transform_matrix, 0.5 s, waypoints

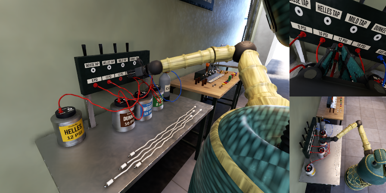R 877 -252 394, 94 11 -32, 12 -99 -1, 14. Base. Camera 81 315 638, 69 -61 -39, -66 -75 0
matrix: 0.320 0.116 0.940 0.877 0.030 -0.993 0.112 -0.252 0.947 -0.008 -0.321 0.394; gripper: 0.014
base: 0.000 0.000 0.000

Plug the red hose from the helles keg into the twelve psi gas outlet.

matrix: 0.295 0.124 0.948 0.950 0.030 -0.992 0.121 -0.255 0.955 -0.007 -0.296 0.347; gripper: 0.001
